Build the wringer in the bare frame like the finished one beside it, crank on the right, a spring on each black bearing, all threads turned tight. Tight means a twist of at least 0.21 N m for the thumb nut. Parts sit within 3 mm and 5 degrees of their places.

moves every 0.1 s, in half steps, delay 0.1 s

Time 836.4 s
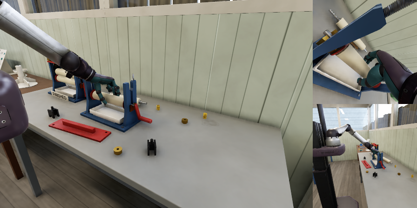C523 R447574434538591485554491584058t515511624i524583625m507584625r490541565l478540558e372470366

hold
R501488498
R503466497l500499501
R505442504502500504500t500498500i500502500m500502500
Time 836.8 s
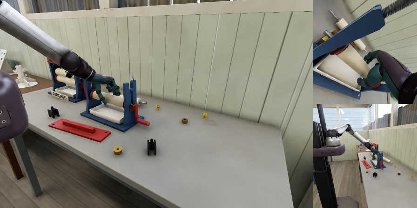C523 R447574434538591485554491584058t515511624i524583625m507584625r490541566l479540559e372469366

R512426517504498511500
R521426538506496521500
R529444560508492532500
R534468576510490539500
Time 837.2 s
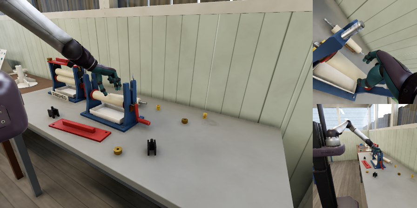C523 R448564438532594487553493584062t515509624i524585625m507585625r490541566l478539560e378459366

R532490588512488546500
R528506592513488547500
R524518594515488548500
R521530594515488548500
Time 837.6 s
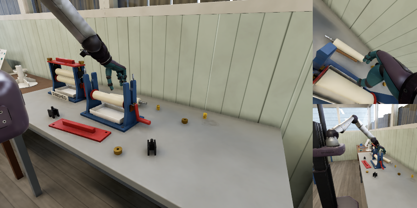C523 R452563452509599494549501587062t515509624i524585625m507586625r490541566l478539560e406447373

R523542596515488548500
R527552594515490548500
R529556588515490545500
R530554574513492538500
